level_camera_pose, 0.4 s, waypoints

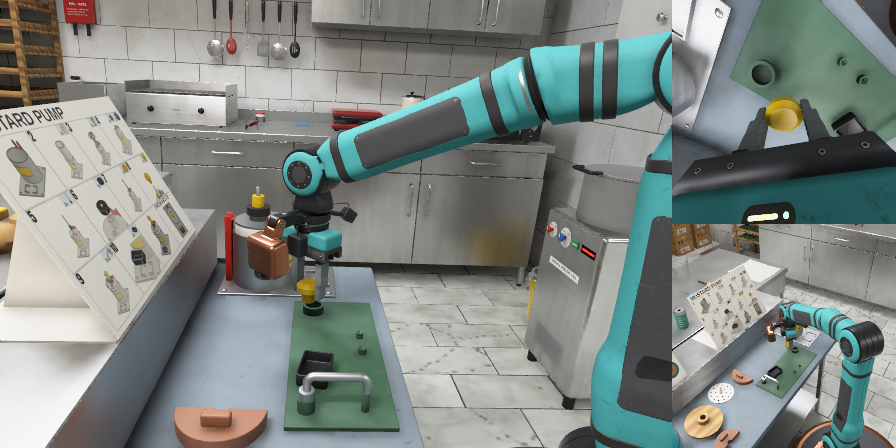R -31 386 799, 0 100 0, 76 0 -65, 44. Camera 469, 2 31 95, 100 -5 0
R492596450500600500576500435044

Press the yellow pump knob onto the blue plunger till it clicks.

R476563475500600500539500408033
